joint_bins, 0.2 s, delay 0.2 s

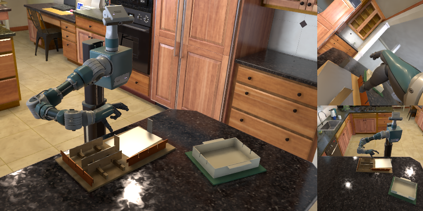R joints -33 66 45 98 152 -79 -83, 383 -357 1096, 34 66 -67, 18 66 73, 96, tips 15 -12 123, 23 106 124, 6 106 125, -10 40 66, -21 39 60. Torso joints 708. Base. Camera 1215 -1379 1804, -47 77 -43, 84 54 6

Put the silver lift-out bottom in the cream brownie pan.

139 118 117 127 118 123 126 220 128 137 129 128 118 128 129 118 128 128 128 128 128 128 128 129 128 128 128
